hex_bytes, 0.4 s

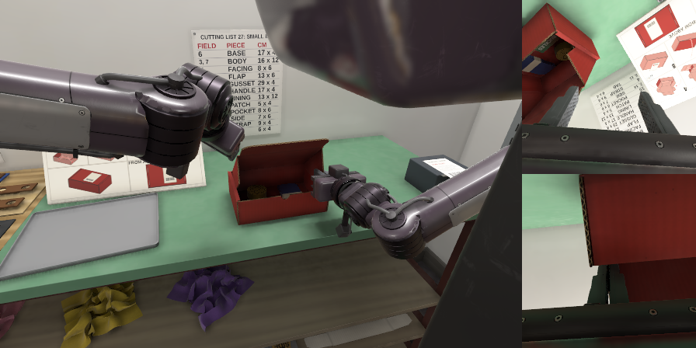R 149 342 625, -23 19 95, -97 -1 -23, 2. L -94 214 516, -8 62 78, -86 -44 26, 76. Base. Camera 434, 0 48 88, 100 0 0

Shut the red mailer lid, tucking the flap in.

800800800800800800FFF62A7FB7B690A8F9B3D4F1800800800
